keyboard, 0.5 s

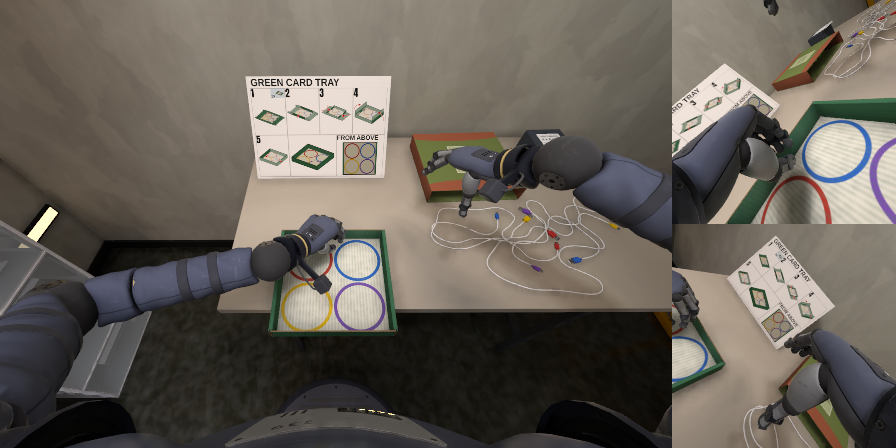R 230 431 397, -9 98 15, -49 -17 85, 96, tips 15 -12 123, 21 106 124, 4 106 126, -12 107 121, -28 104 103. L -2 591 366, 25 92 29, -56 39 -74, 9, tips 15 -35 124, 21 -59 125, 4 -59 125, -12 -60 122, -27 -62 109. Base. Head 0 54. Camera 1464, 0 81 58, 100 0 0

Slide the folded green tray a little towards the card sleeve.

R> x1 L> d6 f30 w45 k1 q2 j2
